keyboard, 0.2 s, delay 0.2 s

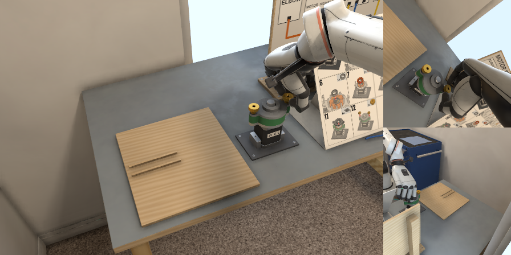R 210 514 648, 25 96 9, -36 0 93, 14, tips 24 41 155, 24 92 157, 9 62 105, -14 57 93, -31 57 83. Camera 635, -5 67 74, 100 7 0

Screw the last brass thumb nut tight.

> w1 q10 x1
